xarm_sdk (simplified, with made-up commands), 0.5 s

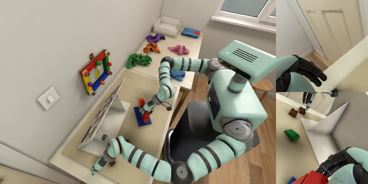R 500 75 135, 0 1 -100, 93 37 0, 26, tips 13 20 104, 18 59 105, 4 59 105. L 727 381 62, 31 -14 -94, -41 -91 0, 41, tips 13 -12 104, 18 -66 105, 3 -66 105. Base. Camera 539 528 868, 4 -65 -76, -99 -14 6
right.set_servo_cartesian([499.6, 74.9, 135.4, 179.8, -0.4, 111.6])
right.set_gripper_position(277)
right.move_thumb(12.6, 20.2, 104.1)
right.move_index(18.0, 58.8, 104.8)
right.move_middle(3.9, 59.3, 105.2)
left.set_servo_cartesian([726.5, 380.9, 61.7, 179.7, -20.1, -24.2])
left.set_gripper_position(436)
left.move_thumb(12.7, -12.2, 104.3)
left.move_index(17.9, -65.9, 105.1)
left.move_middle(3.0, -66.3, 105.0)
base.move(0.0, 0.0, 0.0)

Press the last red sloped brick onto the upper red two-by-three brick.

right.set_servo_cartesian([499.9, 74.4, 126.0, 179.7, -0.4, 111.6])
right.set_gripper_position(118)
right.move_thumb(14.0, 39.7, 98.7)
right.move_index(17.4, 45.7, 101.1)
right.move_middle(4.0, 51.9, 103.0)
left.set_servo_cartesian([726.5, 380.7, 61.8, 179.8, -20.1, -24.2])
left.set_gripper_position(437)
left.move_thumb(12.5, -12.0, 104.3)
left.move_index(17.8, -66.0, 105.0)
left.move_middle(3.0, -66.4, 105.0)
